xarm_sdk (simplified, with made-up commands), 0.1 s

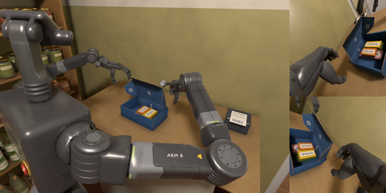R 547 -135 1056, 20 20 -96, 68 68 28, 46, tips 15 16 124, 21 77 125, 4 77 125, -12 78 121, -28 80 109. L 518 222 1056, 23 -17 -96, -77 56 -29, 71, tips 15 -4 124, 21 -90 125, 4 -92 125, -12 -92 121, -28 -96 107. Base. Camera -101 -500 1469, 66 57 -49, 66 -75 1
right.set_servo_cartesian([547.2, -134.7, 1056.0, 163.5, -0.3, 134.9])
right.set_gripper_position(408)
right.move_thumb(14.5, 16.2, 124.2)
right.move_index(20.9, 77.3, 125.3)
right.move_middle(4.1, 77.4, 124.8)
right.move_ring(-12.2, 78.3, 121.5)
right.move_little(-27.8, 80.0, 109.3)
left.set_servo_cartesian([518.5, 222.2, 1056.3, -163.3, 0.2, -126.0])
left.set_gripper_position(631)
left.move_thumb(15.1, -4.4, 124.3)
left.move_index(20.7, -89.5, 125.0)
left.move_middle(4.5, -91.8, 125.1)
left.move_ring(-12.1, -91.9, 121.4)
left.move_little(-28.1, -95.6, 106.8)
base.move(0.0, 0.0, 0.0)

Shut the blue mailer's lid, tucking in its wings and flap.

right.set_servo_cartesian([551.9, -124.6, 1053.7, 163.7, -0.5, 134.9])
right.set_gripper_position(415)
right.move_thumb(14.7, 15.7, 124.2)
right.move_index(20.9, 78.0, 125.3)
right.move_middle(4.1, 77.6, 124.7)
right.move_ring(-12.2, 78.6, 121.4)
right.move_little(-27.7, 80.6, 109.2)
left.set_servo_cartesian([525.2, 213.4, 1053.9, -163.5, 0.0, -126.3])
left.set_gripper_position(470)
left.move_thumb(15.1, -11.4, 124.3)
left.move_index(20.7, -77.5, 125.0)
left.move_middle(4.5, -79.9, 125.1)
left.move_ring(-12.1, -79.9, 121.4)
left.move_little(-27.1, -85.6, 108.8)
base.move(0.0, 0.1, 0.0)
